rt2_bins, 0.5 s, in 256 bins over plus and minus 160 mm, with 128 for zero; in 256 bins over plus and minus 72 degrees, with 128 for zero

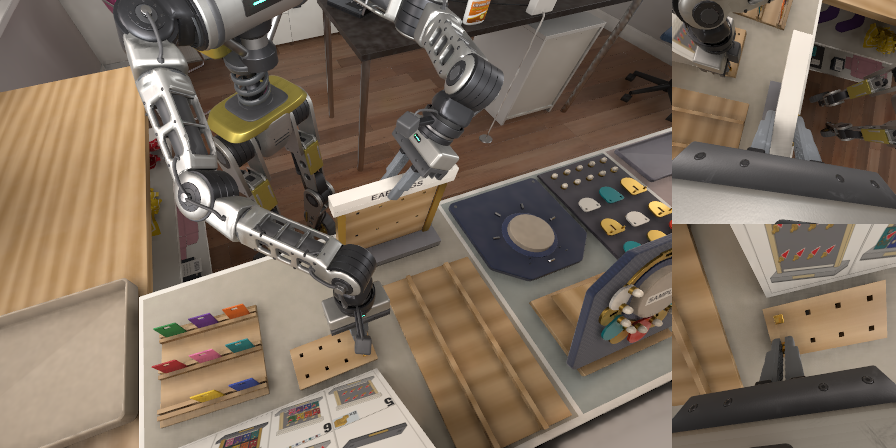R 592 -300 857, 19 -10 -98, -49 -87 0, 5. L 499 -97 1048, -24 -44 -86, -87 49 0, 26. Base. Camera 677 -439 1491, -38 40 -83, 76 65 -3

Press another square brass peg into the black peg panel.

0 122 121 150 126 125 135 255 128 128 128 128 128 128 255 128 128 128
